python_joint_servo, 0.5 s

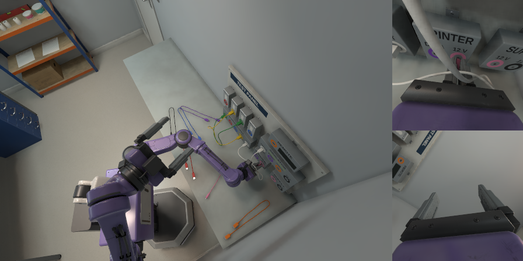R joints 157 1 105 31 89 82 -148, 405 61 786, 71 69 -16, -43 60 67, 94. L joints 86 19 88 71 1 90 60, 744 136 103, 80 34 -50, 39 -92 0, 10. Torso joints 690. Base. Camera 484 -160 1235, -5 46 -89, 99 -11 -12
right.servo_j([2.741, 0.013, 1.830, 0.545, 1.548, 1.432, -2.581])
right.gripper.move(0.094)
left.servo_j([1.498, 0.334, 1.536, 1.248, 0.014, 1.562, 1.047])
left.gripper.move(0.010)
torso.move(0.690)
base.move(0.000, 0.000, 0.000)

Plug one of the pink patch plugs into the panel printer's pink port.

right.servo_j([2.735, 0.003, 1.829, 0.528, 1.550, 1.431, -2.592])
left.servo_j([1.485, 0.311, 1.550, 1.170, 0.026, 1.500, 1.041])
left.gripper.move(0.000)
